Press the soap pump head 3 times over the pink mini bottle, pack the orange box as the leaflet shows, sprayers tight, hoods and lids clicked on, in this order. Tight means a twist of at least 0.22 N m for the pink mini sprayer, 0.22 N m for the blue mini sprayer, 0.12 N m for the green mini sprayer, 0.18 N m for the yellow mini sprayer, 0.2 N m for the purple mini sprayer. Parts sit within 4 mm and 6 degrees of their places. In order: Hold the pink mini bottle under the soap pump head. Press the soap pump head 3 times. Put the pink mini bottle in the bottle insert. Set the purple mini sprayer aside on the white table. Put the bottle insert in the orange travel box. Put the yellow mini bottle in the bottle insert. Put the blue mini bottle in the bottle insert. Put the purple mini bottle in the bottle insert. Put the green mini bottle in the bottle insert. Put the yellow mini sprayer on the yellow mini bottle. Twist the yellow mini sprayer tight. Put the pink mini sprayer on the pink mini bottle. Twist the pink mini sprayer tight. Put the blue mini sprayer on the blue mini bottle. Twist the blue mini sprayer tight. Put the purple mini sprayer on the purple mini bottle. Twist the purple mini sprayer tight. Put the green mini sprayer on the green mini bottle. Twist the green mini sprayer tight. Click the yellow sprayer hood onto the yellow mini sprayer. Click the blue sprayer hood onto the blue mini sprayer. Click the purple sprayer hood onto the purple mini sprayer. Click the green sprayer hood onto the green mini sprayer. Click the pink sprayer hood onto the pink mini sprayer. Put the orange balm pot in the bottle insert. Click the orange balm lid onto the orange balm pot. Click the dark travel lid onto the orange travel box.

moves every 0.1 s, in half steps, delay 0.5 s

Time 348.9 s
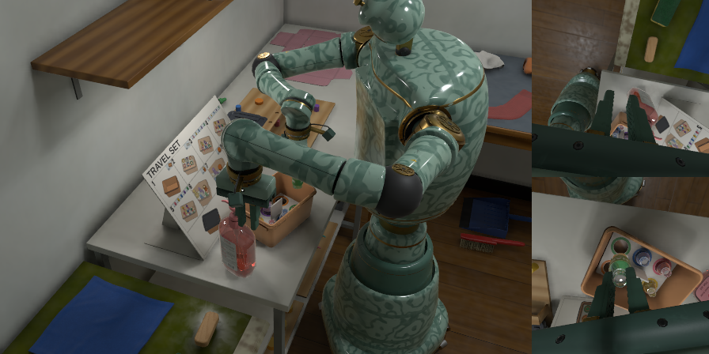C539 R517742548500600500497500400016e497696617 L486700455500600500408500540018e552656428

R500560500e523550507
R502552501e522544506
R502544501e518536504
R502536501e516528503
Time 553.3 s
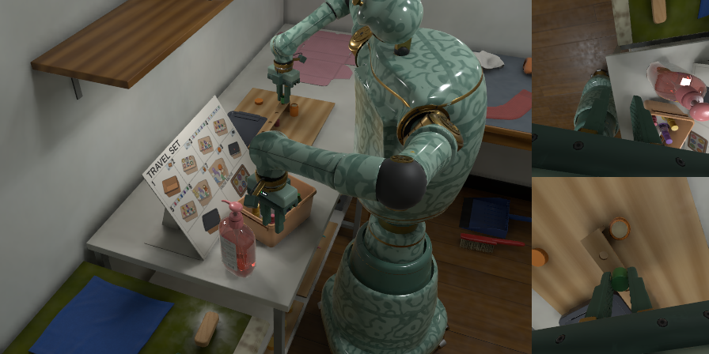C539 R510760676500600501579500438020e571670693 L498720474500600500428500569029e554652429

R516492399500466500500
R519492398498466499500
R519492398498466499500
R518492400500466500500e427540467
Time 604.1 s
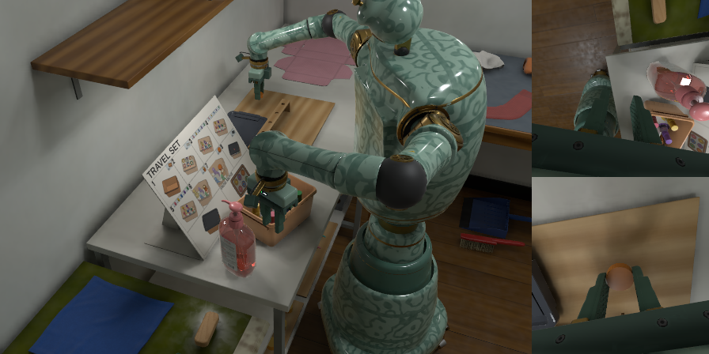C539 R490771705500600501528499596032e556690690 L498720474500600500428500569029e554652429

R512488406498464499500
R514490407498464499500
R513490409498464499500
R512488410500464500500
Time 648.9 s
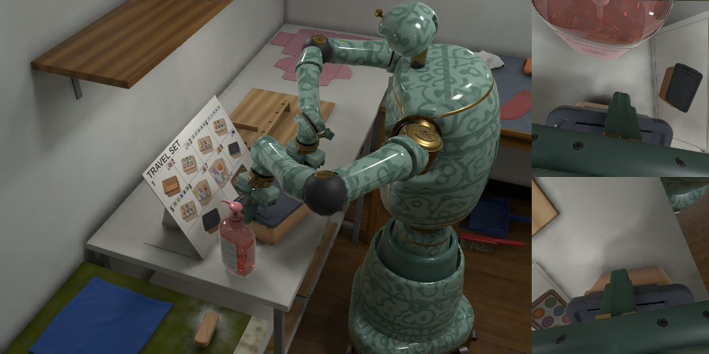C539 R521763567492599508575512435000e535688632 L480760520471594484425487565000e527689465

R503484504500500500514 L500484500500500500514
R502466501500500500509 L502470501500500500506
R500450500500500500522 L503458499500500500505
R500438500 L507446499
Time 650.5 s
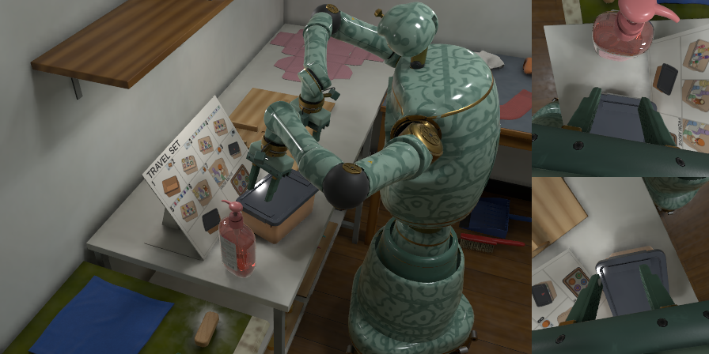C539 R523730569491599507575512435050e542665636 L492729516471595485425487565050e538677458

hold
hold
hold
hold
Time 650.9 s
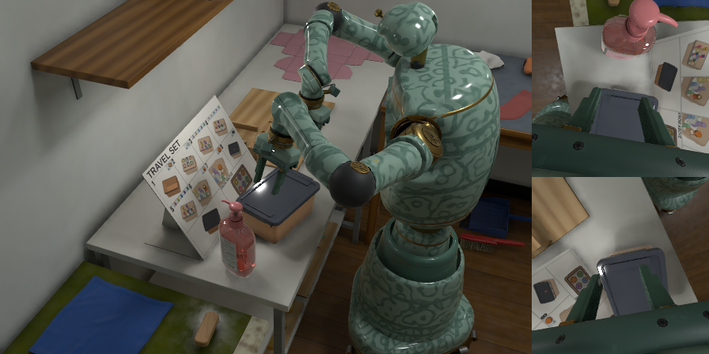C539 R523729569491599507575512435050e542664636 L494725516472595485425488565050e539676457

hold
hold
hold
hold
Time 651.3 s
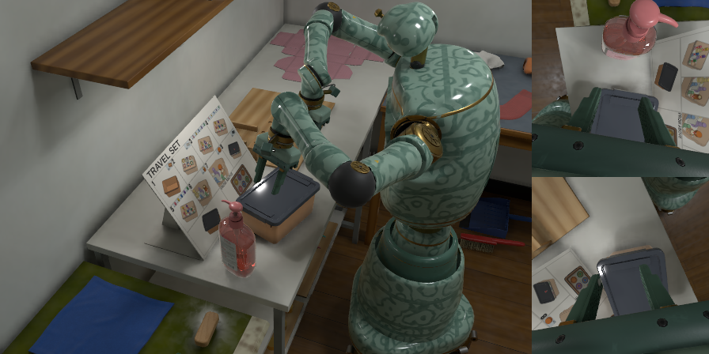C539 R523729569491599508575512435050e542664636 L494725516472595485425488565050e539676457

hold
hold
hold
hold
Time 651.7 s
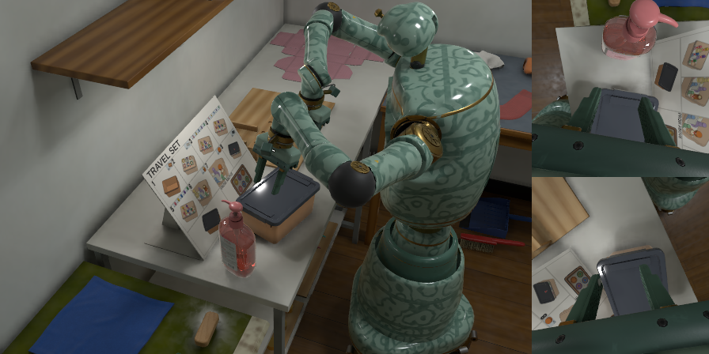C539 R523729569491599508575512435050e542664636 L494725516472595485425488565050e539676457

hold
hold
hold
hold
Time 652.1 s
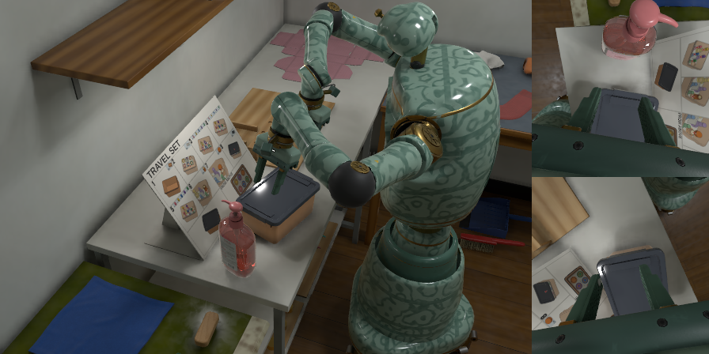C539 R523729569491599508575512435050e542664636 L494725516472595485425488565050e539676457

hold
hold
hold
hold
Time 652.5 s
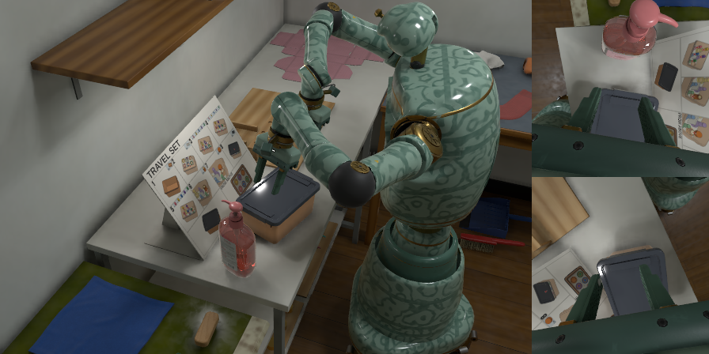C539 R523729569491599508575512435050e542664636 L494725516472595485425488565050e539676457

done
